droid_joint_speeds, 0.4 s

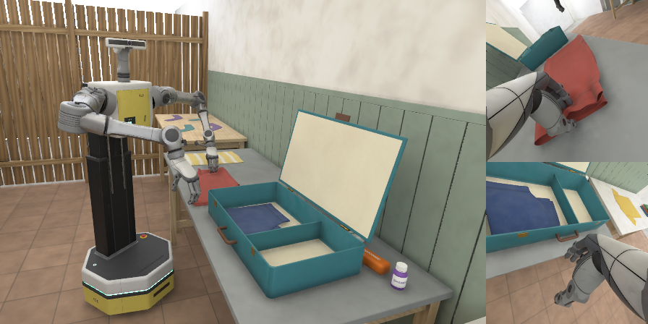R joints 71 62 -78 96 69 -63 55, 710 -303 183, -26 0 -97, 97 0 -26, 79, tips 11 3 134, 25 99 135, 7 98 135, -11 100 132. L joints -12 86 -43 114 -54 4 108, 364 371 19, 9 -8 -99, -75 65 -12, 31, tips 14 -24 134, 25 -71 136, 7 -71 135, -11 -70 131. Torso joints 756. Base. Camera 1449 -1189 685, -46 84 -30, 87 49 5

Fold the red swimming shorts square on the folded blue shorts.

[0.00, 0.00, 0.00, -0.01, 0.00, 0.00, 0.00, 0.24, 0.000, 0.000, 0.000, 0.000, 0.000, 0.000, 0.000, 0.000, 0.000, 0.000, 0.000, 0.000, -0.22, -0.20, 0.35, -0.07, -0.12, 0.17, -0.01, 0.84, 0.001, -0.010, 0.001, 0.000, 0.017, 0.001, 0.000, 0.015, 0.001, 0.000, 0.016, 0.000, 0.000, 0.000, 0.000, 0.000]
